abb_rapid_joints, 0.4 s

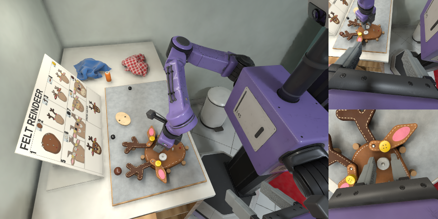R joints 105 17 83 102 51 112 76, 466 -5 49, 27 -15 -95, -48 -88 1, 36. L joints 147 110 74 133 111 103 -79, 302 254 239, 17 -82 -55, -98 -9 -18, 94. Torso joints 584. Base. Camera 539 332 661, -15 -63 -76, -98 17 6
T_ROB_R: MoveAbsJ [105.4,16.8,83.1,102.4,50.7,112.5,76.4], vmax, fine, tool0;
T_ROB_R: g_MoveTo 35.9;
T_ROB_L: MoveAbsJ [147.5,110.3,73.9,132.8,110.6,103.4,-78.9], vmax, fine, tool0;
T_ROB_L: g_MoveTo 94.0;
Set_torso [583.6];
Set_base [0.0,0.0,0.0];

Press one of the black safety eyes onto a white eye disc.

T_ROB_R: MoveAbsJ [111.1,19.3,84.8,96.3,55.7,112.1,59.3], vmax, fine, tool0;
T_ROB_L: MoveAbsJ [147.5,110.1,73.8,132.8,110.6,103.3,-78.8], vmax, fine, tool0;
